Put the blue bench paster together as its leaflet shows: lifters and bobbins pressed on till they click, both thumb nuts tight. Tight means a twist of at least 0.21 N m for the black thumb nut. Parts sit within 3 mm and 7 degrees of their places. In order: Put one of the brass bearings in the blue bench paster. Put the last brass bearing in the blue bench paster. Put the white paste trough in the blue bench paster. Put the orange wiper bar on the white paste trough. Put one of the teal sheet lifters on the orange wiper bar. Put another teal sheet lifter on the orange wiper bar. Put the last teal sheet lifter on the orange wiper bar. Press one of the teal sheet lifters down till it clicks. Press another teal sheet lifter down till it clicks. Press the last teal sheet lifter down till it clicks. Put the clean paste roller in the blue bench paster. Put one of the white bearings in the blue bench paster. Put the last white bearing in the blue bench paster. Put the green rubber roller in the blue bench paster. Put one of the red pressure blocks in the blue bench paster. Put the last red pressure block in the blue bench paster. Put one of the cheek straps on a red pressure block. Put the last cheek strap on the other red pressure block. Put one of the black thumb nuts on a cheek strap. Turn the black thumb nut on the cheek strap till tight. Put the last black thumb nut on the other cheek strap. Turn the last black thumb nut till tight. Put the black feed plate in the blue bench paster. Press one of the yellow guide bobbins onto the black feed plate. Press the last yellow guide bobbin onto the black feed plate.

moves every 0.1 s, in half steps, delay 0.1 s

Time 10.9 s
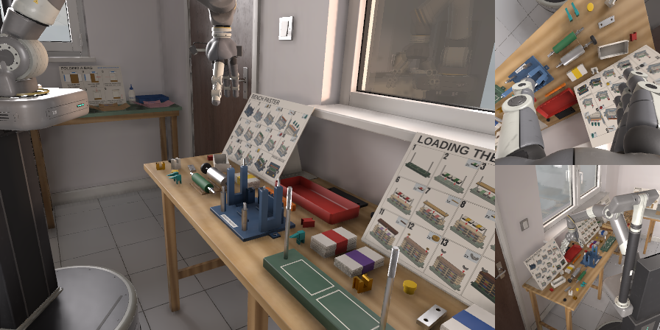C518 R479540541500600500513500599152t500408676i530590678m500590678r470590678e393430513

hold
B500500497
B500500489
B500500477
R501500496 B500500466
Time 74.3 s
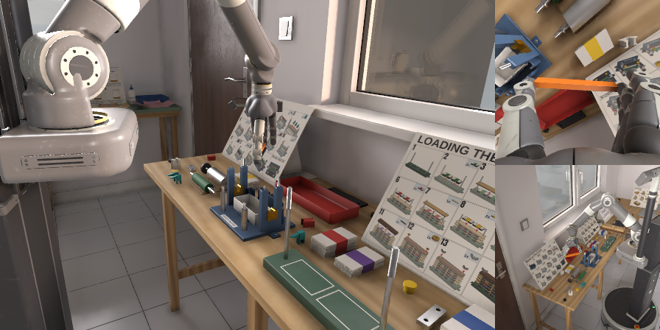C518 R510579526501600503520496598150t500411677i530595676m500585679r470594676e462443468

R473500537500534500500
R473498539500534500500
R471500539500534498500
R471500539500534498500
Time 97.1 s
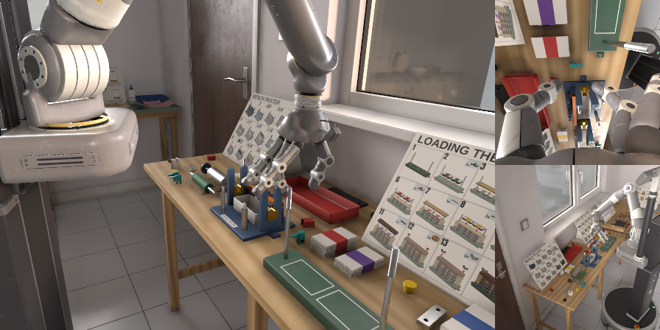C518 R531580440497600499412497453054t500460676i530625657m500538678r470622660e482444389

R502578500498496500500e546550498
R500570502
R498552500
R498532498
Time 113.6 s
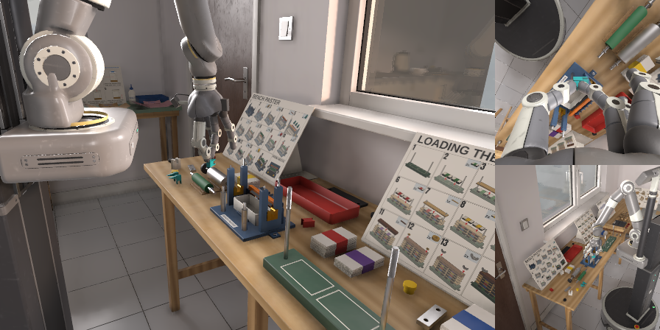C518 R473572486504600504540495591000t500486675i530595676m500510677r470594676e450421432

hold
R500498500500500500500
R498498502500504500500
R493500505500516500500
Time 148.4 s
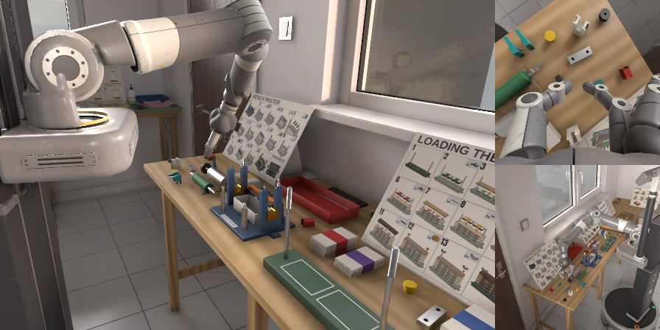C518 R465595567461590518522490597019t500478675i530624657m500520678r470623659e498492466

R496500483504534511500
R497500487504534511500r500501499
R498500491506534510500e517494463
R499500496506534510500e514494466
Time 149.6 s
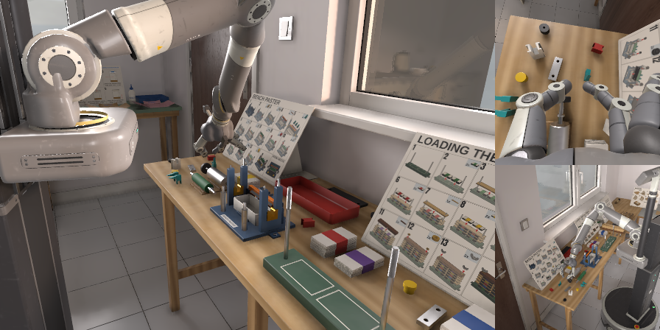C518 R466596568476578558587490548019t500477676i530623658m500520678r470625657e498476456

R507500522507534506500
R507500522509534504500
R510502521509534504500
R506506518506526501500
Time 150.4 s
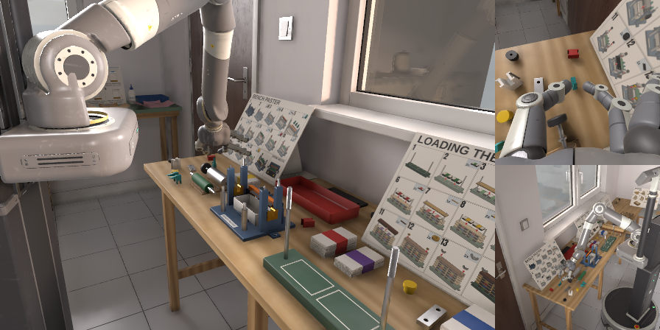C518 R469598576496571570599493513019t500477676i530623658m500520678r470625657e477464476

hold
hold
R498492508498500498500
R495488515497500495500
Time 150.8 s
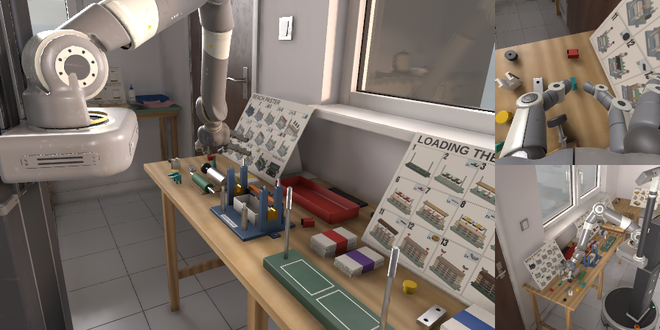C518 R469598576496571570599492513019t500477676i530623658m500520678r470625657e477464476

R493496513497500497500
R494508507
R500508502498500500500
R500504500
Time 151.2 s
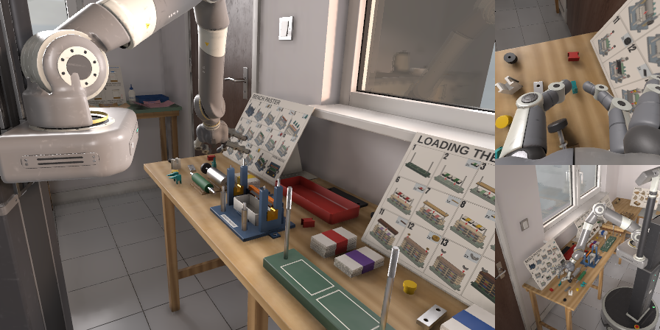C518 R468598578497573569599491513019t500477676i530623658m500520678r470625657e473463479

R500500500
hold
hold
hold
R502514500500498498500
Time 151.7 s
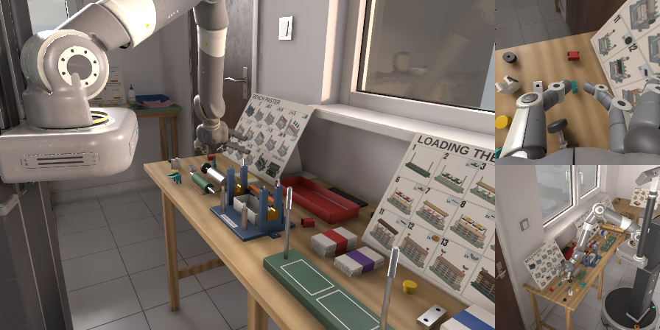C518 R468598578498573569599491513019t500477676i530623658m500520678r470625657e473463479

R502530500
R502538498500498500500
R502536498
R502528500e499522514
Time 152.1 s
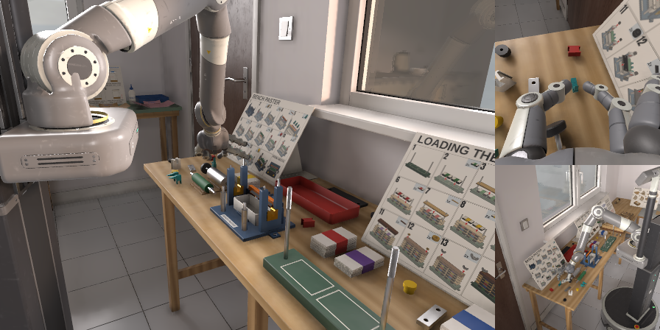C518 R468604578497573568598490515019t500477676i530623658m500520678r470625657e474468481

R500520500t500505500m500496500e495514513
R498510500t500506500e499506506
Rm500495500e502504500
Rt500506500m500495500
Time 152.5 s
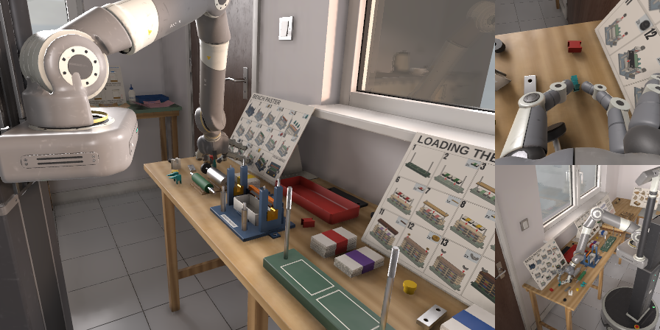C518 R468608578498573569598490515011t500482676i530623658m500517678r470625657e474471484

Rt500506500m500495500
Rt500506500m500495500
Rt500503498m500495498
Rt500509495i500498501m500484493r500495504
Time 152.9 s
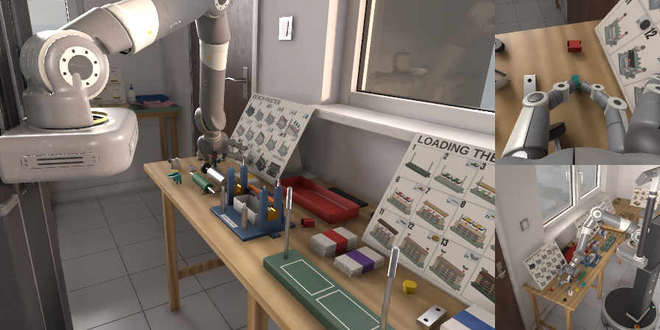C518 R469608578498573569598490515005t500486677i530623658m500514679r470625657e474471484

Rt500516492i500494505m500475487r500493506
Rt500518491i500491507m500473486r500493506
Rt500518491i500493505r500492506
R500492500i500495504r500492506
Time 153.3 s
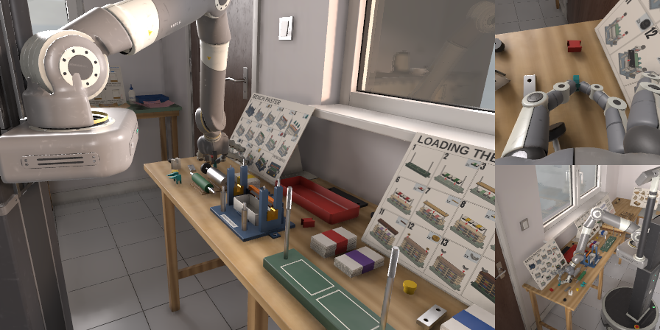C518 R469608578497573569598490515002t500486675i530613667m500512677r470619662e474471483

R500482500i500498501r500492506
R500474500r500492505
R498470500r500492505
R498474500i500496502r500492505
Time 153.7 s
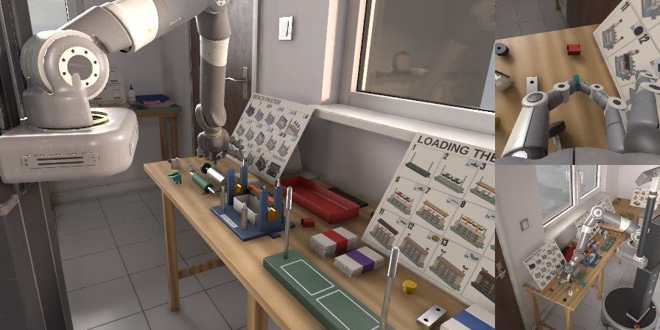C518 R469604578497573569598490515002t500487675i530608670m500512677r470609669e474468482

R500482500i500494504r500492505
R500492500i500493504r500492504
hold
hold
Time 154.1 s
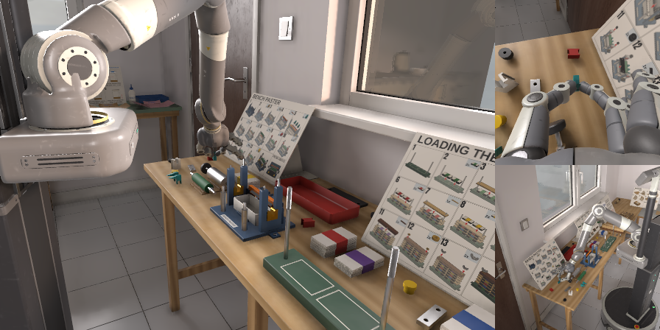C518 R468601578497573569598490515002t500487675i530602673m500512677r470599675e473465480

Ri500498501r500497501
Re512504492
Re526510483
Re531514480
Re529514480
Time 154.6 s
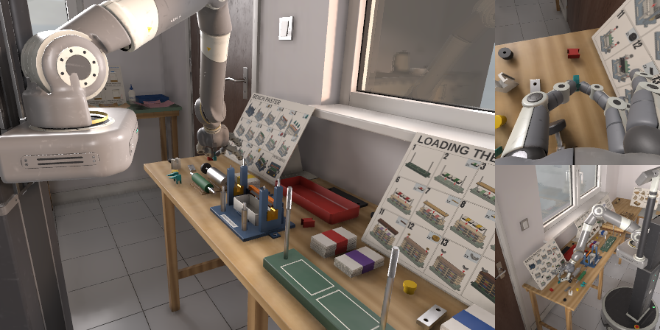C518 R468601578497573568598490515002t500487675i530600675m500512677r470595676e476467479

R500498500e529514480
Re529516482
Re527518481
Re527518481
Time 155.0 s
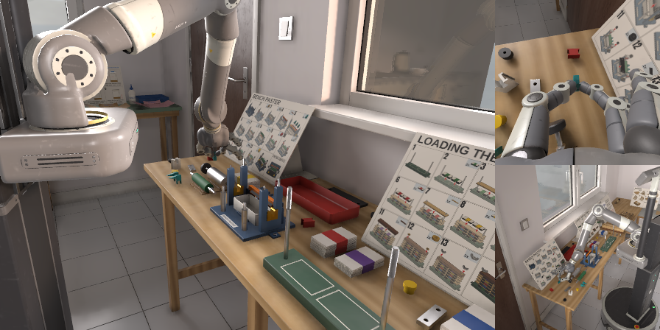C518 R468600578497573568598490515002t500487675i530600675m500512677r470595676e484471474

Re527520481
Re527520481
Re525522481
Re525522481
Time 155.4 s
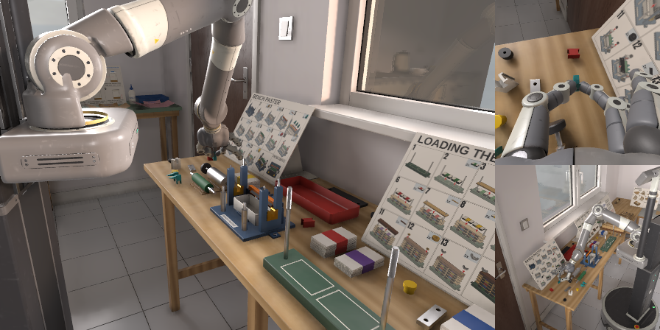C518 R469601578497573568598490515002t500487675i530600675m500512677r470595676e488474471

Re525524481
Re525526481
Re525528479
Re528532476
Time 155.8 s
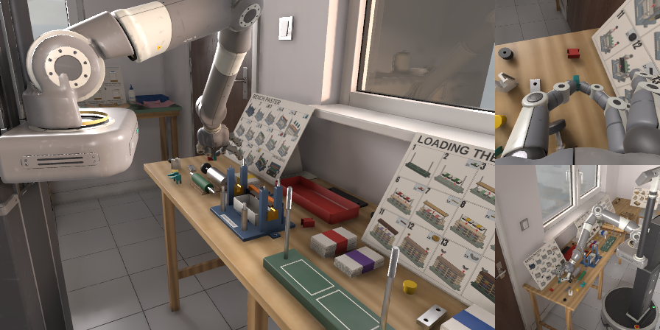C518 R468601578497573568598490515002t500487675i530600675m500512677r470595676e493479467

R498498500500498498500e520526482
R495496503500492492500
R490494506497486485500
R488494508495480478500
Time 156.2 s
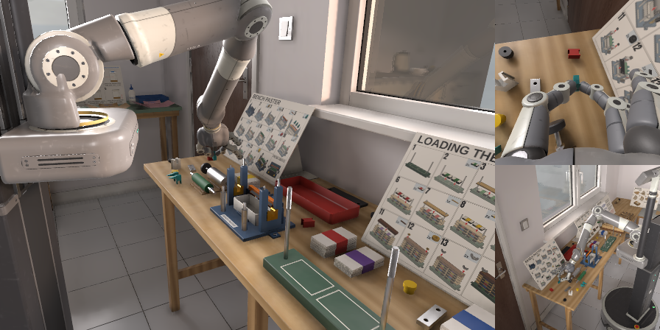C518 R468600579497573568598487517002t500487675i530600675m500512677r470595676e496482464

R486496509494478474500
R486498509494476472500
R486498509494476472500
R486498509494476474500
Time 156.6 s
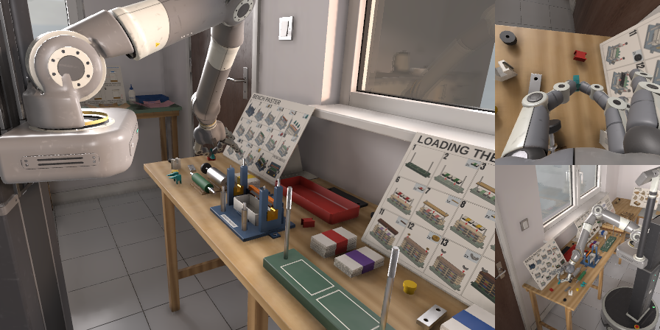C518 R465600580500576565589471534002t500487675i530600675m500512677r470595676e487474472

R486498509494476474500
R486498509494478474500
R484498507494478474500
R484500507494476472500
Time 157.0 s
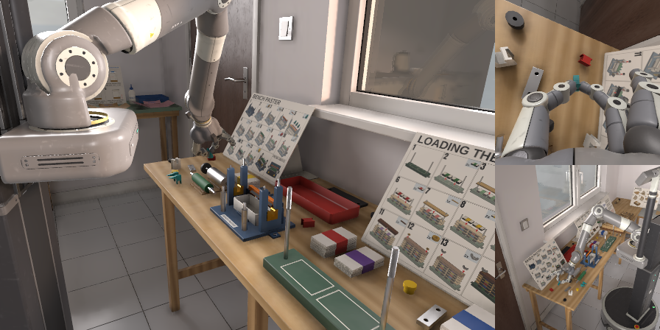C518 R462599583504578562574456551002t500487675i530600675m500512677r470595676e475467480

R486500509494476472500
R484500509494476474500
R484498509495478474500
R486498507496478472500
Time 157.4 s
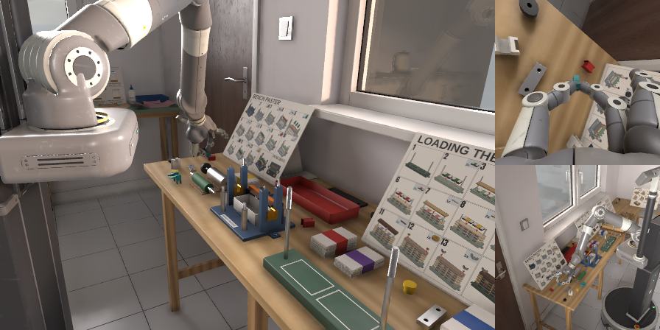C518 R459600584509580560552445566002t500487675i530600675m500512677r470595676e462463487

R486500507494476472500
R484500509494476472500
R484500509494478472500
R486500507494478474500
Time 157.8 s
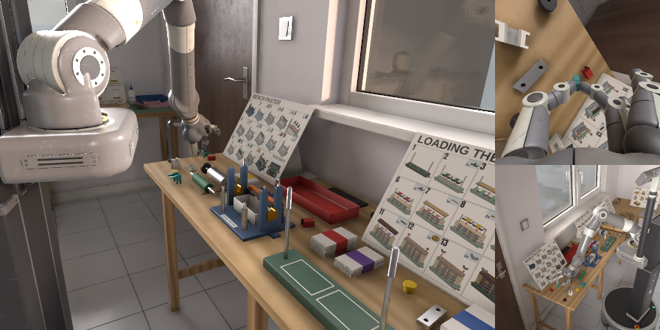C518 R455599586514579559527439575002t500487675i530600675m500512677r470595676e450461492

R484500507494478474500
R486500507494478472500
R484500509494476472500
R484500509494476474500
